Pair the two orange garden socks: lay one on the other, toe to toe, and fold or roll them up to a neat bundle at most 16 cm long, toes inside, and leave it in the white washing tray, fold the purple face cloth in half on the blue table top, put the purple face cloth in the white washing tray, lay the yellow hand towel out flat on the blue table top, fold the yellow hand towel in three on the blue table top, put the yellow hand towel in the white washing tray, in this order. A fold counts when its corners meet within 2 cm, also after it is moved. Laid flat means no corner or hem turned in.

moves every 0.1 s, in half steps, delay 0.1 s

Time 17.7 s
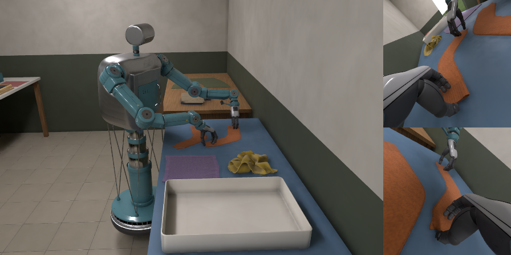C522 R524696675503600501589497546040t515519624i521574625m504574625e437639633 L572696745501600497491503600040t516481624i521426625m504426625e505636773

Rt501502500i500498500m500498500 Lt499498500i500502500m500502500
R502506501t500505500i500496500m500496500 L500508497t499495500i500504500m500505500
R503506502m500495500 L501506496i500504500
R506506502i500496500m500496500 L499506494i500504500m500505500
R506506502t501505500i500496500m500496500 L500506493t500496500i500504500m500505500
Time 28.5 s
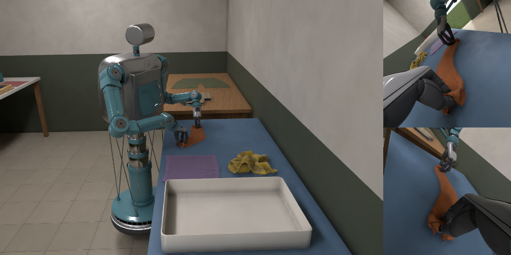C522 R483695674504600504575494566004t515533626i522551626m504553626e405644614 L507695743501600494485506599001t514466625i519449626m504449624e443657799

R511466508t502523492i498486494m501494496 L502468487
R511466508t504534485i497478489m501491494 L501466488
R506478505t504537483i496477488m501489494 L500478493t505465484
Lm501511495
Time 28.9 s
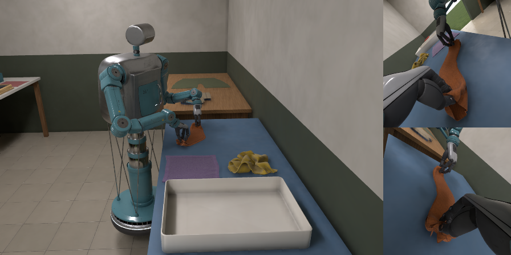C522 R485689675504600503575495566001t515535625i523550626m505551625e408643614 L508689741501600494485506599000t515465625i522450626m504449625e445658799

L501500498i497523488
Lt504464483
Lt504464483i497524488
hold
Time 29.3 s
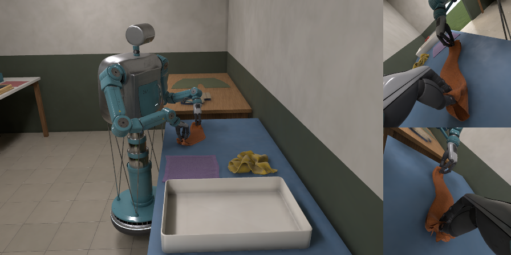C522 R485688676504600503575495566000t515536625i522550626m506552625e409643614 L508688740501600494485506599000t515464625i521449626m502451625e446658799

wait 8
R515482514499498502500
R533462530498496503500
R551456546495494504500
R561466556494492505500
